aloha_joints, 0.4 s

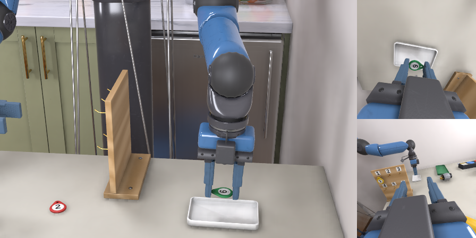R joints 28 21 60 87 -103 -100, 553 -217 192, 25 97 -2, 97 -25 0, 55. L joints -5 34 54 2 -89 -8, 623 161 61, -1 -3 -100, -22 -98 3, 39. Torso joints 748. Camera 1451 -13 590, -90 10 -42, 11 99 0
[-0.087, 0.590, 0.949, 0.033, -1.550, -0.135, 0.41, 0.481, 0.362, 1.040, 1.515, -1.791, -1.748, 0.58, 0.748]

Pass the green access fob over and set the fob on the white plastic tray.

[-0.093, 0.580, 0.950, -0.007, -1.529, -0.126, 0.31, 0.481, 0.363, 1.039, 1.516, -1.791, -1.748, 0.58, 0.748]
